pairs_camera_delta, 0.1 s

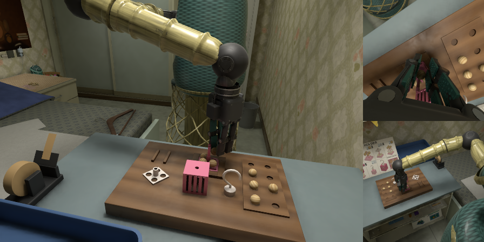R 111 68 633, -2 91 42, 53 36 -77, 21. Camera 417, 2 -91 -41

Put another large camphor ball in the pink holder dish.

position x=-2 y=+15 z=+6 grip=-4
